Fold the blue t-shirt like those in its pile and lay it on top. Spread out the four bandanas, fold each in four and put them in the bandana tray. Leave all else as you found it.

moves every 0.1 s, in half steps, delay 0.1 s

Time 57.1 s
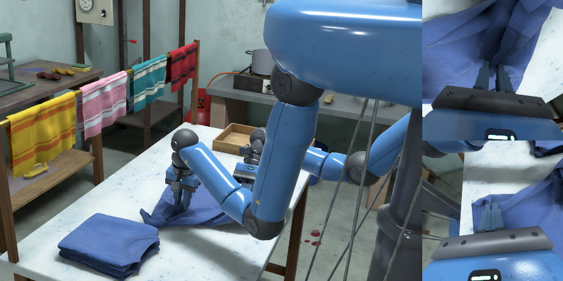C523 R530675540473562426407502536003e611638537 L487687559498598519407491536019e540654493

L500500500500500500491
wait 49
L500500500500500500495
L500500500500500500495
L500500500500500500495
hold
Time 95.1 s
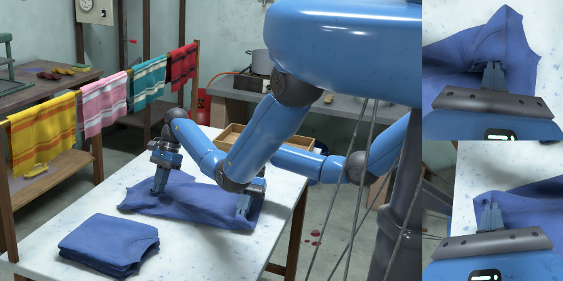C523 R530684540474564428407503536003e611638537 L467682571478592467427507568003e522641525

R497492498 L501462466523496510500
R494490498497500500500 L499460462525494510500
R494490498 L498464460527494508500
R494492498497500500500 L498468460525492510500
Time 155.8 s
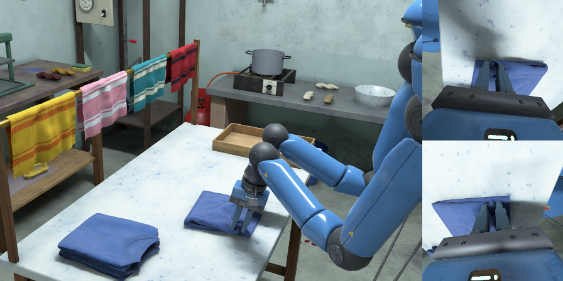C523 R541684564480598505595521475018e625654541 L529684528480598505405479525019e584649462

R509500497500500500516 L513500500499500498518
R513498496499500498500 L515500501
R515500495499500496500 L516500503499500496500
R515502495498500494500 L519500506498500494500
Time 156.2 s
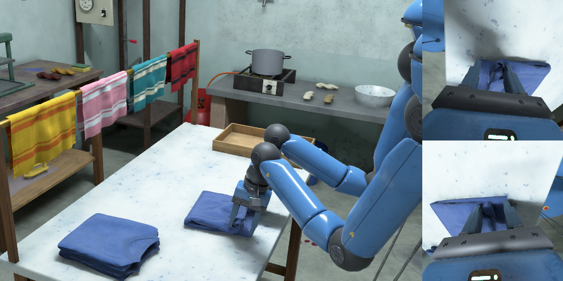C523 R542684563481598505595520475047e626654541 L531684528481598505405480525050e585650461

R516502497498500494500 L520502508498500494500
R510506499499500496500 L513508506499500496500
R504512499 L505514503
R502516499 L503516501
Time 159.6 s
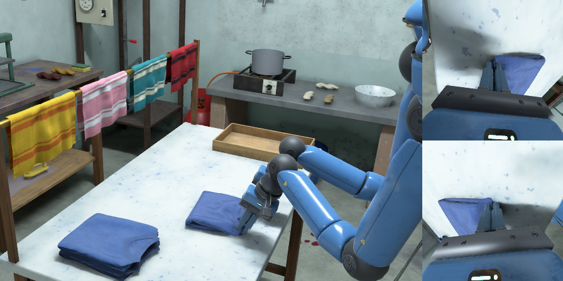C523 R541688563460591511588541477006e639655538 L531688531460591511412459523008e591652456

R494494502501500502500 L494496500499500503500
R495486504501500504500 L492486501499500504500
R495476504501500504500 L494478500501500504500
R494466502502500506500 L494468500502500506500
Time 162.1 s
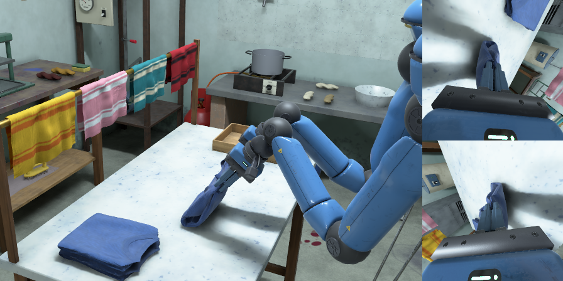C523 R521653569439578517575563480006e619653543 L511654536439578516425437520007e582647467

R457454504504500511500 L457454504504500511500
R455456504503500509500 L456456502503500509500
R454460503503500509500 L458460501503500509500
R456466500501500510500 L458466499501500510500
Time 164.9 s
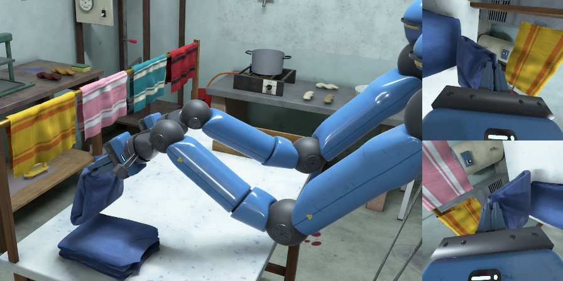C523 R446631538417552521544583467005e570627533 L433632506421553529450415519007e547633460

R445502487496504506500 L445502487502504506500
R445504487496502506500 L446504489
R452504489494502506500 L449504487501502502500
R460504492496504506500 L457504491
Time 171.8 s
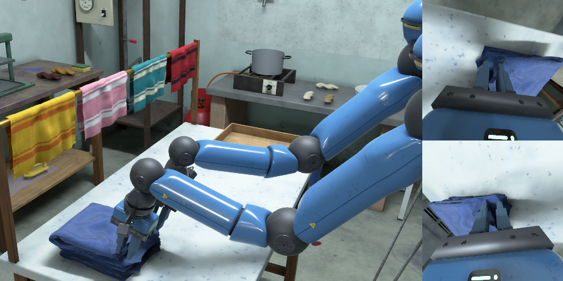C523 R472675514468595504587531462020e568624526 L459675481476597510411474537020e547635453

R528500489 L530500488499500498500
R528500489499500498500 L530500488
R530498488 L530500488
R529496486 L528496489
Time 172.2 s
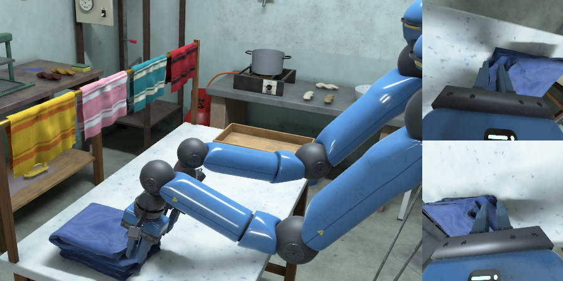C523 R478675511470595503587529461020e573629526 L465675479477597509410475537020e552639451

R526488489501500504500 L524486490501500504500
R521474493503500508500 L520476491503500508500
R517464494506502511500 L517466494504500511500
R511462494506502513500 L513462496506500513500
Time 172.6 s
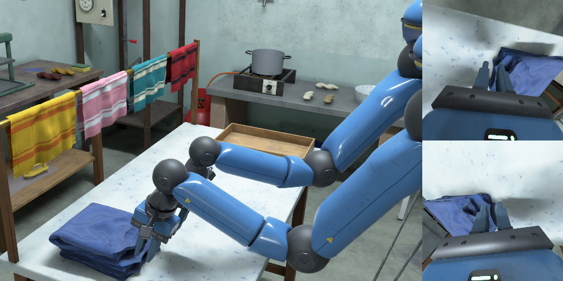C523 R484670509464593506585535461020e580635524 L471670477472595511412470536020e559643449

R505476496505500509500 L508476497
R502494499501500504500 L500492500501500502500
hold
hold
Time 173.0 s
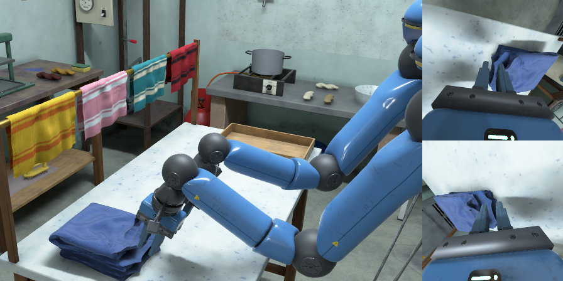C523 R485667508461592507584539462020e582636524 L472667476469594513413466536020e560644448

hold
L502498499
R498494501500500500503 L499494496501500502500
R496490499 L494490494502500506500
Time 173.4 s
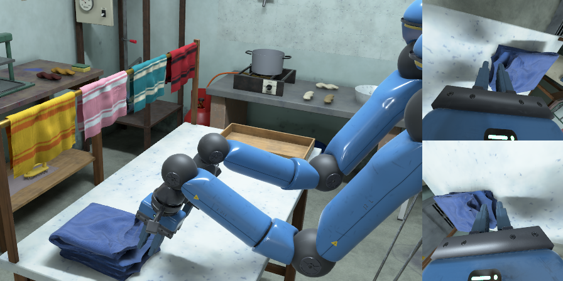C523 R484667508461592507584539462020e582636524 L472667476468594513413466536020e560644448

R490484501501500502508 L488484489503500509500
R484478503501500504500 L484478482506500511500
R478474505501500504505 L479472475506500513500
R474472504 L473470471505500515500
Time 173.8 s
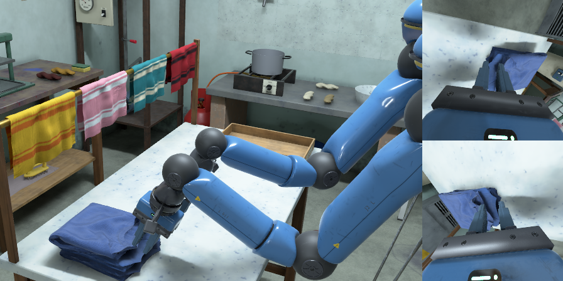C523 R481662509459591508583541462033e579634524 L468662472460590516416457535020e560645446

R468478504501500502500 L470474468504500513500
R464486506 L468478468503500509500
R462492506 L468482466504500507500
R458496506502500499500 L465486465504500505500
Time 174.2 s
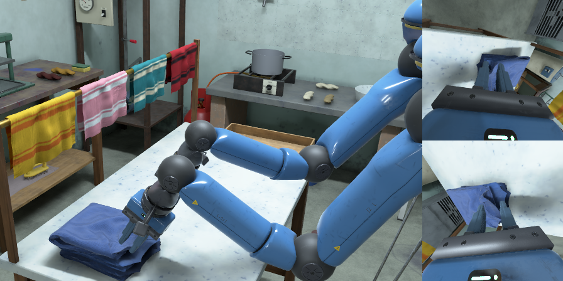C523 R474659510458590508583542462033e574629523 L462657466454587519420450533020e559644444

R456498506 L468488466502500506500
R458498508502500499500 L471490470
R466498507501500497500 L477494474
R474498504 L483496480
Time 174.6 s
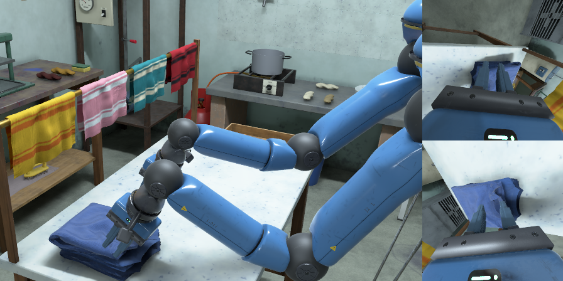C523 R465659511459591510583541463033e566621523 L454655459451585520421447533020e555642441

R484498503 L490498489
R494498502
hold
hold
L500500500
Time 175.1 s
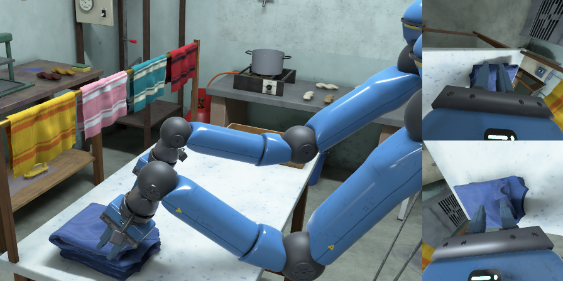C523 R462659512460591510583541463033e563616523 L453655457451585520421447533020e552641440

R500500500500500500495
R494502502
R487502506499500503482
R480506511499500504500
R473510515498502507487
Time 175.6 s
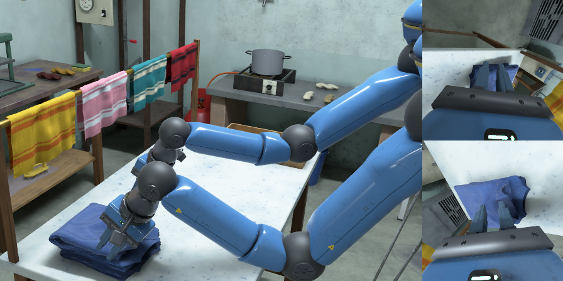C523 R460659513459591509583541463021e562616523 L453655457451585520421447533020e552641440

R473514515498502507500
R477520514500500506500
R484524509
R491530505
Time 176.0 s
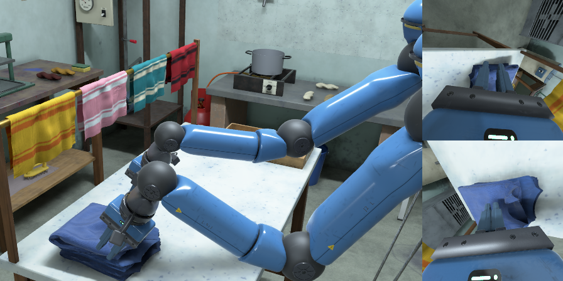C523 R454663516455589509581545462005e560613525 L453655457451585520421447533020e552641440

R494536502
R498536501
R508524497499500498500
R518512492499500496500
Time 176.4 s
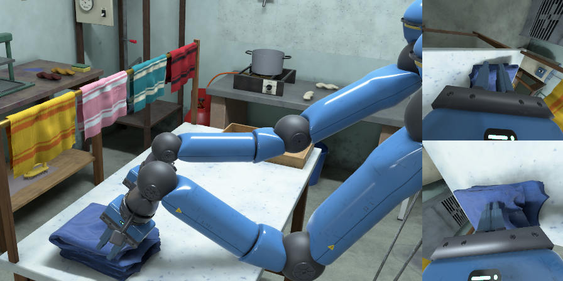C523 R453670517455589509581545462005e558610525 L453655457451585520421447533020e552641440

R529504486498498494500
R539502485499498492500
R539504485501500491500
R537506485499500492500
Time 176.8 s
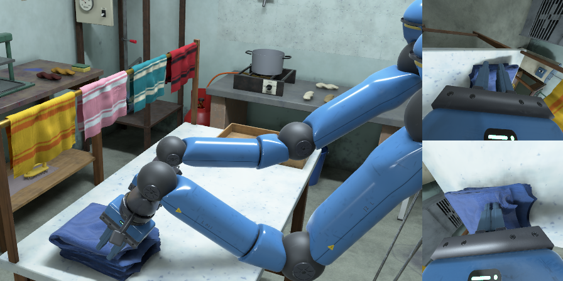C523 R460672514459591508583540462005e563617524 L453655457451585520421447533020e552641440

R535506486500500494500
R535506486
R535504486
R537504485500500500497
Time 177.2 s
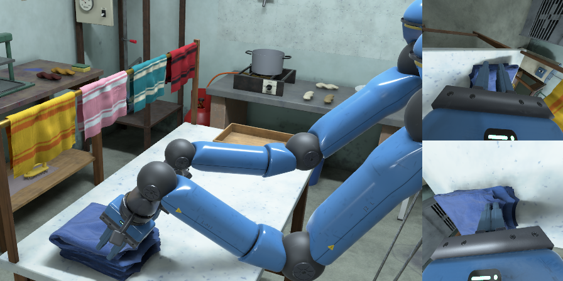C523 R467673511462592508585538462005e567622523 L452655457451585520421447533020e552641440

R535502486
R534500487
R530490490499500498506
R528480495
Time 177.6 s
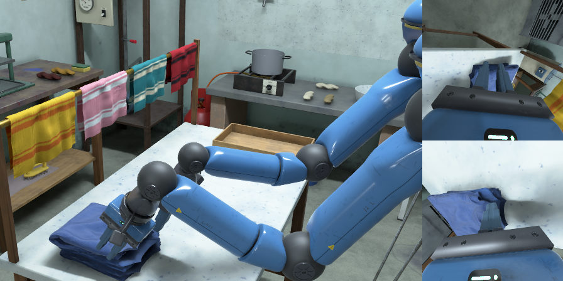C523 R476674507463592508585538462000e575630523 L453655457451585520421447533020e552641440

R525474500
R521472506
R517476513
R515480520
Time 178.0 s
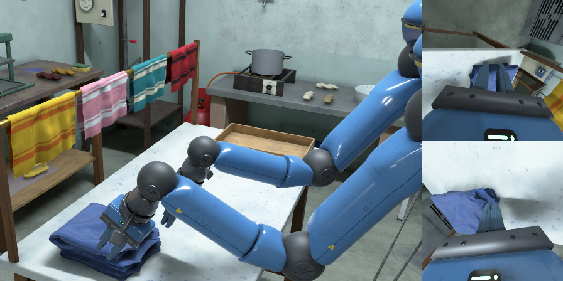C523 R481668508463593508585537462004e578633524 L453655457451585520421447533020e552641440

R515482527
R516482530
R516484528
R513488527
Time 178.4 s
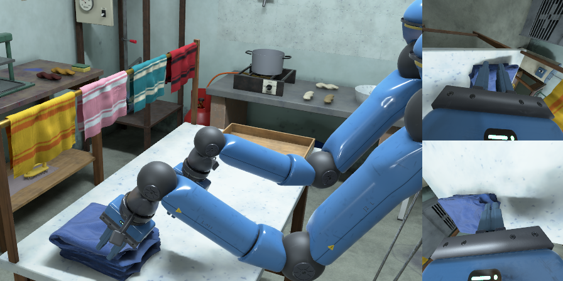C523 R484664514463593508585537462004e580635526 L453655457451585520421447533020e552641440

R510494524
R508496516
R503496509
hold
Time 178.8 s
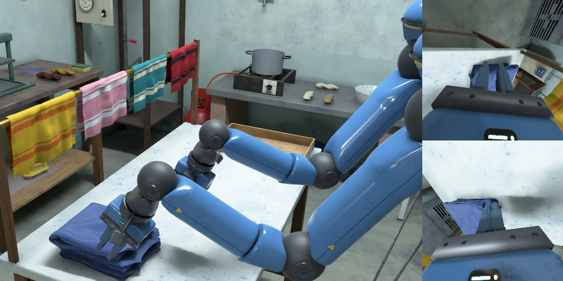C523 R486662518463593508585537462004e582637528 L453655457451585520421447533020e552641440

hold
hold
B501500501
B505499504
B511497508
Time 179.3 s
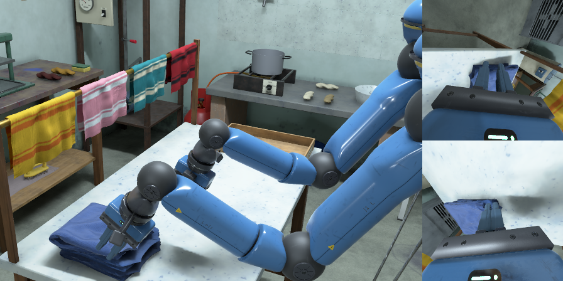C523 R486662518463593508585537462004e581636528 L452655456451585520421447532020e552641440

R498502501 B517496512
R496504501500500500500 B522496515
B525495518
B528494520
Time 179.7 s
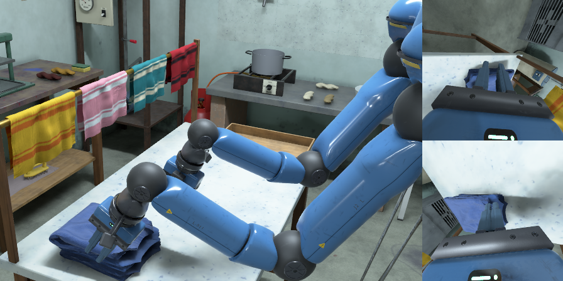C523 R477662516462592506586537466004e574637530 L446655453450585518420447529020e548641440

B530493522
B531493523
B531493523
B531494522
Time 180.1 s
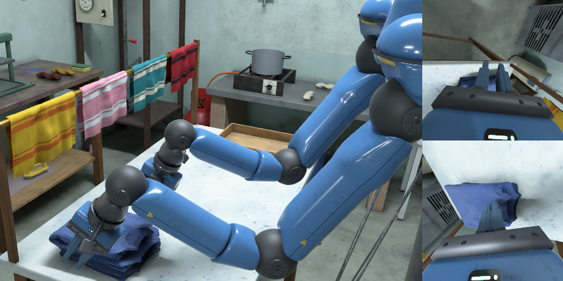C523 R463662512462592504588537472004e559637532 L437655447449585515418447524020e539641441

B528494520
B525495518
B521496515
B516497511
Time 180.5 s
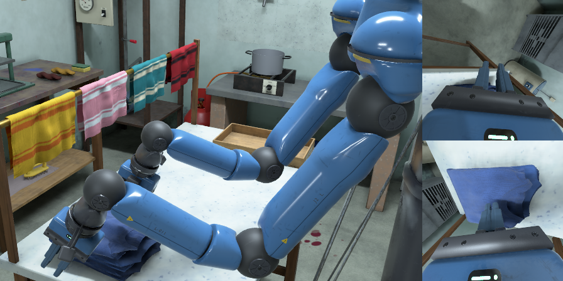C523 R450663508462593502590537477004e544637533 L428655441449585512417448519020e530641441

B510497507
B504499504
hold
hold
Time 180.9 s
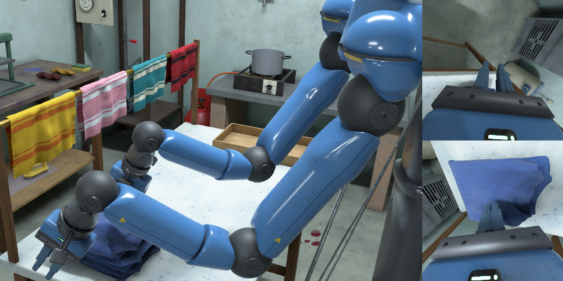C523 R447663506462593501590537479004e539637534 L425655439449585510417448517020e527641441

hold
hold
hold
R500496500 L500496500
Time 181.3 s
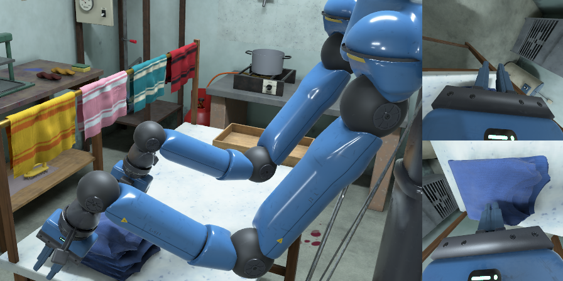C523 R447662506462592501590537479004e539637533 L426655439448585511417447517020e527641441

R502484500e500486500 L502484500e500486500
R502470500e500470500 L502470500e500470500
R500464500e500462500 L500464500e500462500
R500470500e500468500 L500470500e500468500
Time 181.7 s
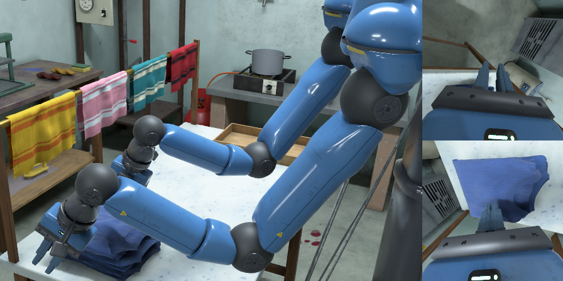C523 R447658506462592501590537479004e539633533 L426650439448585511417447517020e527637441

R500484500e500484500 L500484500e500484500
hold
hold
L500498500
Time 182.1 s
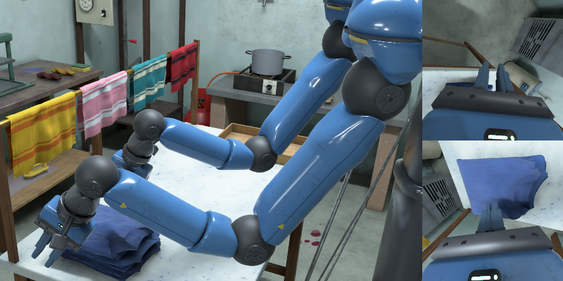C523 R447655506462593501590537479004e539629533 L426648439449585511417447517020e527633441

hold
hold
E500489
E500472
E500459
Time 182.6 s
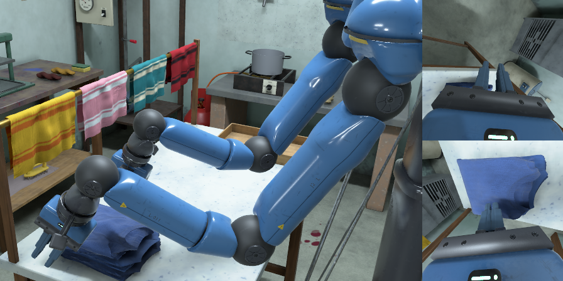C523 R447655506462592501590537479004e539629533 L426647439448585511417447517020e527633441

E500463
hold
hold
hold
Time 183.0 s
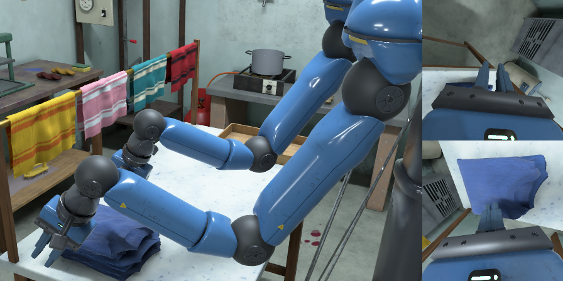C523 R447655506462592501590537479004e539629533 L426647439448585511417447517020e527633441

hold
hold
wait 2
R500496502497498504500 L501498504501500504500
R499494504495494511505 L499496506499498508503
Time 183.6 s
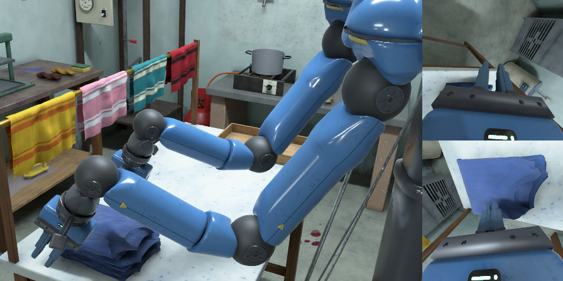C523 R447655506462592500590538479004e539629533 L426647439448585511417447517020e527633441

R497490506494490517500 L495492509500496512500
R497486508491488523506 L494490513500496516500
R497484508489486526500 L494490517499496520500
R495482509491486527509 L492488517499496522505
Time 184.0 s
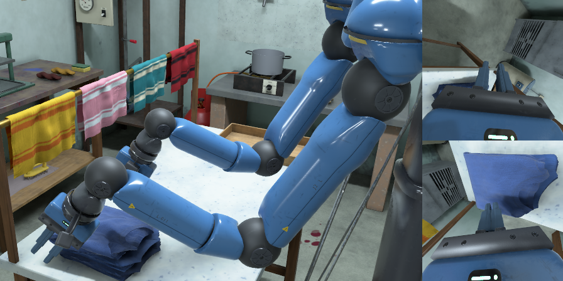C523 R446653507449586492585549484004e544633537 L425646441439579509422439515023e530635442

R493482511491486527500 L492488517501496522500
R495482511491488527512 L492488517501496520500
R495482511493490527500 L492490519501496520500
R493482511495490525503 L492490519501496520503
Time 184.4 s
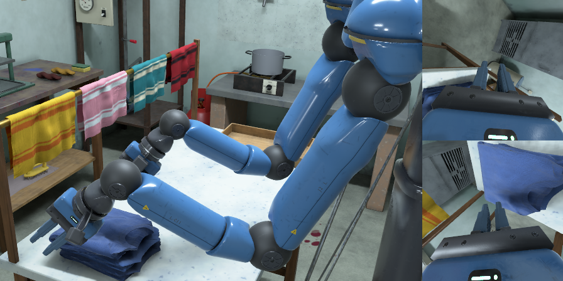C523 R445648509434572481575565488016e553639542 L423643445427568507433427513025e536638445

R493482511495490525500 L492488517501496520500
R493484511495490525503 L492490519500498518500
R495484511497492523500 L492490519502498518500
R495484511497494523503 L492490517502498518504
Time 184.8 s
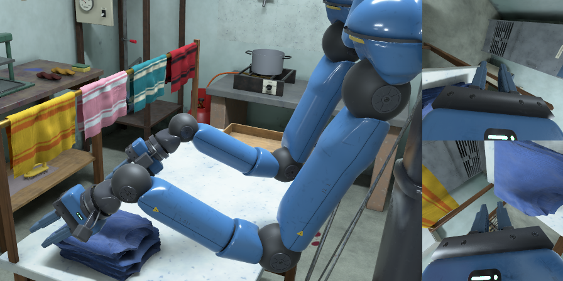C523 R444645512423558473562578491022e559642546 L421641449418557505444418511028e541641447

R493484511497494523500 L492490517502498518500
R493486511499494522503 L492492519502500518500
R493486511499496522500 L492492519502500518500
R493488511499498522503 L492492519502500516503
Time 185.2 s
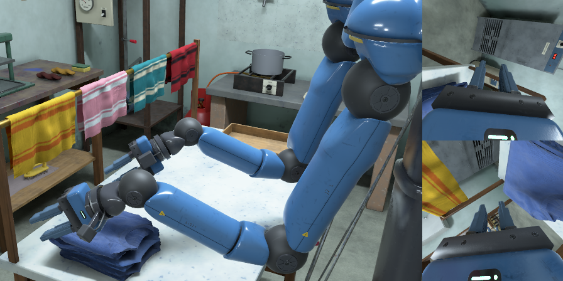C523 R442641514416544469548587492028e564644548 L419639453411545505456411509032e545642448

R493488511499498522500 L492492519502500516500
R493488511499498520503 L492492519502500516500
R493490511499500520500 L492494519502500516500
R493490511499500520503 L494494519502500516503
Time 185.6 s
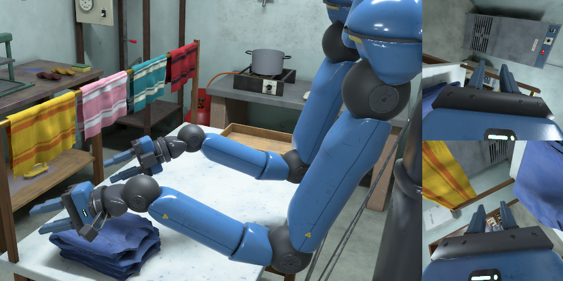C523 R440638517410527467531595492034e569645550 L417638458406532506468405507035e548643449

R493490511499502520500 L494494519502502516500
R494490513499502520503 L493494521502502516500
R494492513500504518500 L492496519504502516500
R494494513500504518500 L494496519504502514500
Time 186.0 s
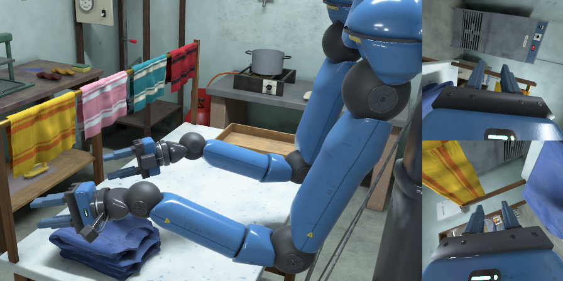C523 R439637520406515468519598491040e571645551 L416636462403522507479402506038e550644450

R493494511500504518500 L494496519502502514500
R493494511500506518500 L493494521502502516503
R493494511500508516500 L493496521502504514500
R492496513500508516500 L494496519504504514500
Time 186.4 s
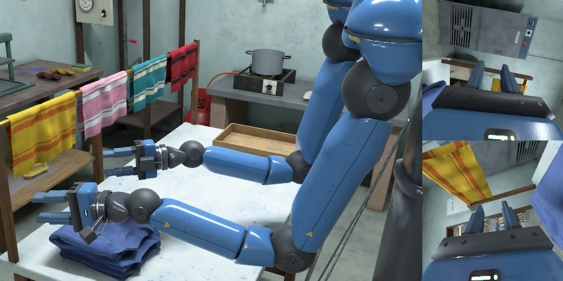C523 R437635523404501473503600491040e572646551 L414636467401510510491401504041e550644451

R492494513500508516500 L494498519504504514500
R494494513500510516500 L495498521502504514500
R493494511500510516500 L493496521502504514500
R491494511500510516500 L495496521504504514500
